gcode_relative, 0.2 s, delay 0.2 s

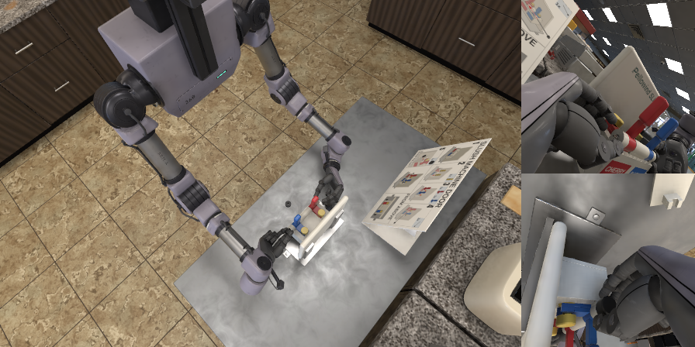R 483 -88 961, 0 100 0, -46 0 -89, 22, tips 15 27 125, 22 64 126, 5 64 126, -12 41 57, -28 39 52. L 482 95 962, 0 -100 0, -97 0 -23, 22, tips 15 -28 124, 22 -65 126, 5 -65 125, -11 -40 66, -27 -37 59. Base. Camera 640 -277 2010, -34 25 -91, 71 70 -7

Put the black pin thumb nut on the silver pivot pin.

T1 G91 G1 X0.1 Y0.6 Z0.0 A0.1 B-18.2 C0.1 S30.7
T1 M100 (index) 0.5 2.1 0.0
T1 M100 (middle) 0.0 1.5 0.1
T1 M100 (ring) 0.1 -1.0 4.6
T1 M100 (little) 0.1 -0.6 3.6
T2 G91 G1 X0.2 Y0.4 Z-0.1 A0.0 B18.0 C0.1 S28.1
